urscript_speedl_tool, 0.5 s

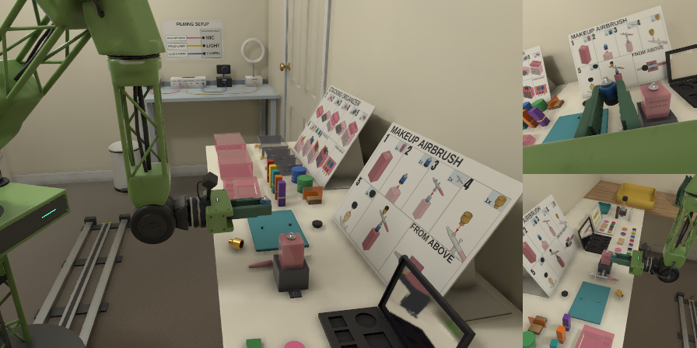R 20 372 749, 98 0 19, 19 0 -98, 22. Base. Camera 515, 0 37 93, 100 0 0

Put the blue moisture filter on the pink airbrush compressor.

speedl(in_tool([0.000, 0.032, 0.015, 0.00, -0.01, 0.01]), a=5)
rq_move(255)
set_base([0.000, 0.000, 0.000])
